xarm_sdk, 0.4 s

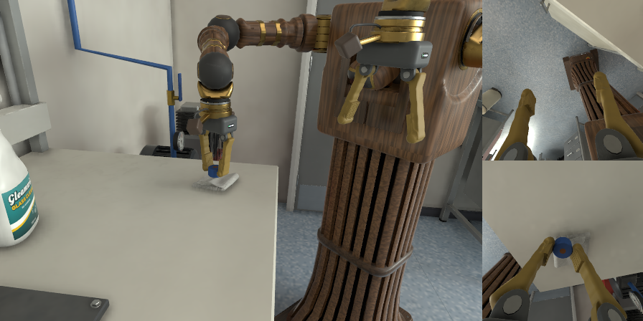R 523 -120 943, -1 0 -100, 21 -98 0, 29. L 429 186 1102, 0 0 -100, 0 -100 0, 100. Camera 889 425 1230, -58 -72 -38, -79 62 3
right.set_servo_cartesian([522.5, -120.1, 943.0, -180.0, 0.4, 12.1])
right.set_gripper_position(248)
left.set_servo_cartesian([428.7, 185.9, 1102.0, -179.9, 0.1, 0.1])
left.set_gripper_position(850)

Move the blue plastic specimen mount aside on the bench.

right.set_servo_cartesian([549.5, -95.2, 937.7, -179.8, 0.2, -6.8])
right.set_gripper_position(166)
left.set_servo_cartesian([428.7, 185.9, 1101.7, -179.9, 0.1, 0.1])
